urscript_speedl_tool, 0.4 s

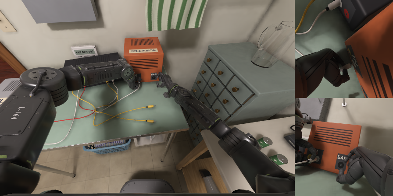R 57 481 545, -65 56 51, 0 -67 74, 13, tips 14 21 90, 14 58 91, 5 37 62, -8 34 55, -18 33 50. L -49 494 543, 70 51 50, 54 -83 9, 2, tips 14 -28 90, 16 -47 92, 5 -38 53, -8 -36 47, -18 -35 43. Base. Head 0 50. Camera 528, 0 77 64, 100 0 0

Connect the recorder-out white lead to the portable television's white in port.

speedl(in_tool([0.000, 0.001, -0.001, 0.00, 0.00, 0.00]), a=5) # right
rq_move(211) # right
set_thumb([0.000, 0.000, 0.000]) # right
set_index([0.000, 0.000, 0.000]) # right
set_middle([0.000, 0.000, 0.000]) # right
set_ring([0.000, 0.000, 0.000]) # right
set_little([0.000, 0.000, 0.000]) # right
speedl(in_tool([0.000, 0.000, 0.000, 0.00, 0.00, 0.00]), a=5) # left
rq_move(253) # left
set_thumb([0.000, 0.000, 0.000]) # left
set_index([0.000, 0.000, 0.000]) # left
set_middle([0.000, 0.000, 0.000]) # left
set_ring([0.000, 0.000, 0.000]) # left
set_little([0.000, 0.000, 0.000]) # left
set_base([0.000, 0.000, 0.000])
set_head([0.00, 0.00])
